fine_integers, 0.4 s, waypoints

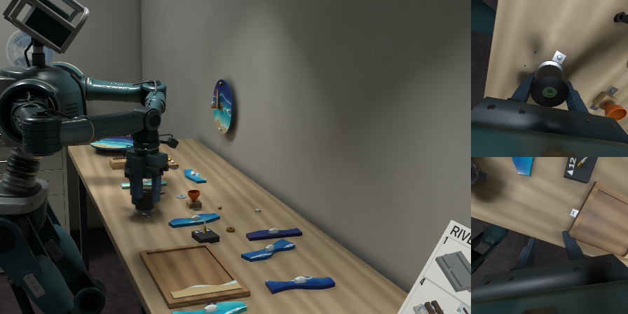R 363 -321 138, 1 0 -100, 77 -64 0, 50. L 340 -64 43, 0 0 -100, 88 48 0, 58. Base. Camera 443 -1934 667, 9 96 -25, 100 -9 2
36265,-32113,13796,28452,13302,112,5032,33954,-6360,4321,-15976,-27041,7,5785,0,0,0

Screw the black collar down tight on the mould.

36277,-32091,13801,28450,13301,108,5032,33977,-6211,4221,-16269,-26866,9,6834,4,7,-3
